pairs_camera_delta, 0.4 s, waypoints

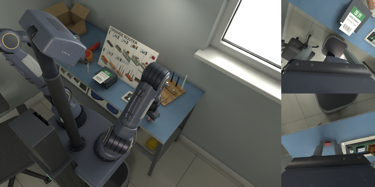R 51 160 1285, -8 61 79, -66 -62 41, 34. L -376 -152 1231, -8 61 79, 97 22 -7, 110. Base. Camera 1119, 8 -61 -79

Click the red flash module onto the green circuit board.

R: position x=+1 y=+0 z=+0 rotation rx=-0.3 ry=-0.3 rz=+0.1 grip=-34 | L: position x=+0 y=+0 z=+0
